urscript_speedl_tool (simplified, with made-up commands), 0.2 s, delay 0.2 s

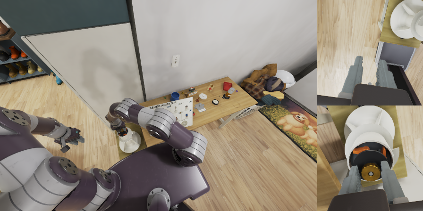R -296 817 328, 0 100 0, -97 0 -26, 36. L -482 655 190, 0 100 0, 93 0 37, 26. Base. Camera 951, 0 82 57, 100 0 0

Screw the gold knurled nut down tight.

right: speedl(in_tool([-0.003, 0.000, 0.000, 0.01, 0.00, -0.65]), a=5)
right: rq_move(188)
left: speedl(in_tool([0.000, 0.000, 0.000, 0.00, 0.00, 0.00]), a=5)
left: rq_move(186)
set_base([0.000, 0.000, 0.00])
